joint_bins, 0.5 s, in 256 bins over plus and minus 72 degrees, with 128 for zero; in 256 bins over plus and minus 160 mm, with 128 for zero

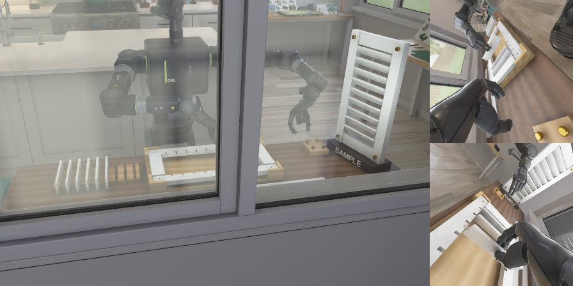R joints 79 21 -82 93 80 -47 -21, 484 87 888, 21 12 -97, 5 99 13, 5, tips 15 38 124, 23 58 126, 6 58 125, -10 43 56, -22 42 51. L joints 67 84 -67 88 126 -61 -100, 463 459 906, 41 5 -91, -12 99 0, 53, tips 15 -13 124, 24 -81 126, 6 -81 125, -10 -40 66, -22 -39 59. Torso joints 255. Base. Camera 1936 -357 1653, -86 25 -45, 27 96 1

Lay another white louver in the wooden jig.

127 117 125 118 125 132 129 0 128 128 128 128 128 128 128 128 128 128 128 128 128 128 128 128 128 128 128 128 128 128 142 128 128 128 128 128 128 128 128 128 128 128 128 128 128 128 128 128 128 128
